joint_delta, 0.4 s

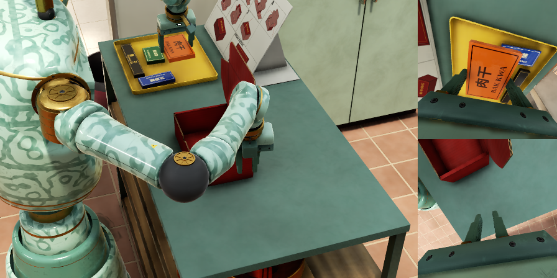R joints 97 60 -92 112 119 -96 3, 466 -263 166, 4 12 -99, 98 -21 1, 24. L joints 78 66 -79 100 105 -109 -19, 473 426 103, 0 21 -98, -100 -2 -1, 84. Torso joints 298. Base. Camera 41 -1409 1228, 22 75 -63, 96 -29 -2

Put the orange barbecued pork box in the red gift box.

R500501500500500500499500 L556394448621580400764490 B500500500
